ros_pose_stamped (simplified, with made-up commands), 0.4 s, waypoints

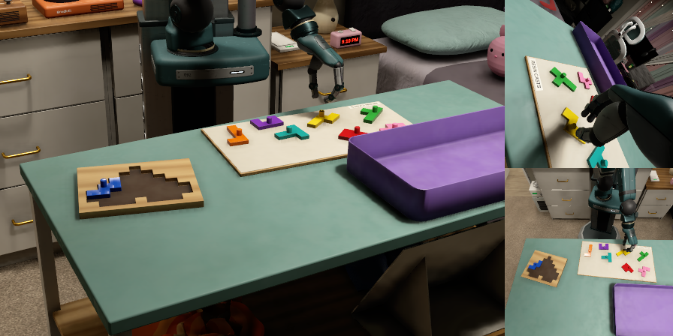R 470 247 71, 10 -11 -99, 75 67 0, 20, tips 15 29 124, 24 64 125, 6 65 125. Camera 2045 -248 712, -87 18 -45, 20 98 1
pose: {position: {x: 0.4696, y: 0.2470, z: 0.0706}, orientation: {x: 0.407, y: 0.910, z: -0.031, w: 0.070}}
gripper: {position: 0.0205}
thumb: {thumb_x: 0.0153, thumb_y: 0.0289, thumb_z: 0.1242}
index: {index_x: 0.0236, index_y: 0.0643, index_z: 0.1252}
middle: {middle_x: 0.0063, middle_y: 0.0645, middle_z: 0.1253}

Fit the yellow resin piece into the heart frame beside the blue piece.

pose: {position: {x: 0.4708, y: 0.2477, z: 0.0408}, orientation: {x: 0.407, y: 0.910, z: -0.032, w: 0.070}}
gripper: {position: 0.0211}
thumb: {thumb_x: 0.0153, thumb_y: 0.0299, thumb_z: 0.1242}
index: {index_x: 0.0236, index_y: 0.0633, index_z: 0.1252}
